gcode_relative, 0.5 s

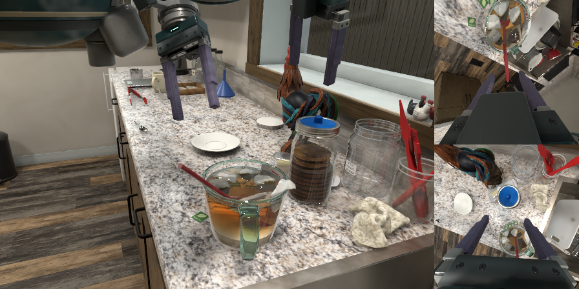R 447 -193 299, 20 26 -95, 17 -96 -23, 80. L 228 -208 249, 0 -58 -81, 71 -57 41, 56. Camera 96 -673 390, 32 86 -39, 94 -34 1

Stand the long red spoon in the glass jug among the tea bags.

T2 G91 G1 X0.0 Y0.5 Z1.2
